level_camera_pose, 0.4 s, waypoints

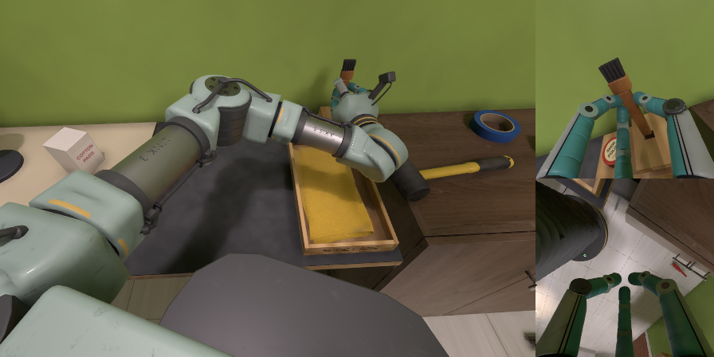R 379 296 134, -1 100 0, 100 1 6, 13, tips 0 -14 146, 13 7 146, -13 7 146. L 174 345 557, -7 7 100, 99 -7 7, 14, tips 0 22 147, 9 -7 148, -8 -9 147. Base. Head 19 50. Camera 1286, 0 77 63, 100 0 0
R595574284499600500600501506013t500500500i500500500m500500500 L544586389493507600599493507014t500500500i500500500m500500500 B500500500 E500500

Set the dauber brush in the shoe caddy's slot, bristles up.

Rt500499500 L544588389491505599599493509000t500491496i498506498m500503499
